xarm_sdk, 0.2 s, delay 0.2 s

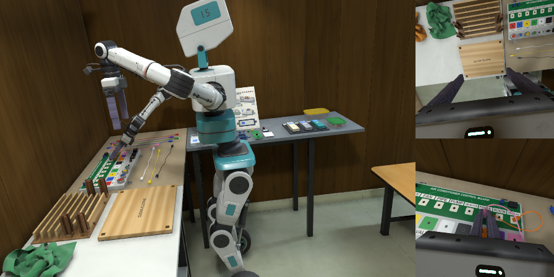R 647 -139 848, 71 4 -70, 6 -100 0, 11. L 409 379 1189, 0 0 -100, 0 -100 0, 128. Base. Camera 100 1493 1481, -1 -94 -34, -99 5 -10
right.set_servo_cartesian([646.6, -139.3, 848.2, 179.8, -45.2, 3.7])
right.set_gripper_position(71)
left.set_servo_cartesian([408.6, 378.9, 1189.4, 179.9, -0.1, 0.1])
left.set_gripper_position(850)
base.move(0.0, 0.0, 0.0)

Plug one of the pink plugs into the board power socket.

right.set_servo_cartesian([641.7, -142.3, 824.4, 179.7, -43.0, 3.7])
right.set_gripper_position(38)
left.set_servo_cartesian([409.7, 379.0, 1188.9, 179.9, 0.0, 0.1])
base.move(-0.1, 0.1, 0.0)
